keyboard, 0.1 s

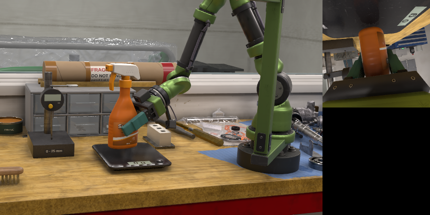R -92 319 1334, -69 51 -50, 59 0 -81, 55. Camera 413, 1 19 98, 100 -5 0

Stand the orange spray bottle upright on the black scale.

> d4 f5 w6 q1 x10
